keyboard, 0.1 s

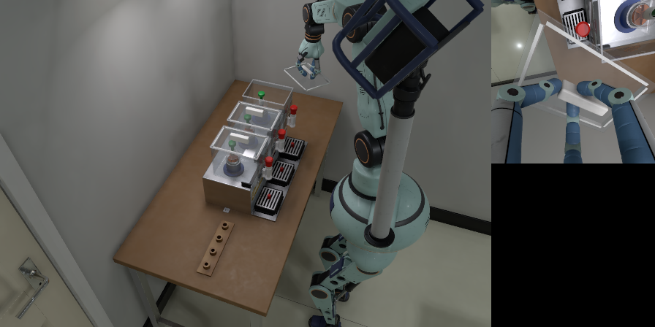R 233 967 1422, 0 100 1, -45 -1 89, 20, tips 0 -24 145, 13 7 146, -14 8 146. Base. Camera 2078, -1 72 69, 100 2 0

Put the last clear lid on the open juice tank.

> a12 r1 s5 q4 x15
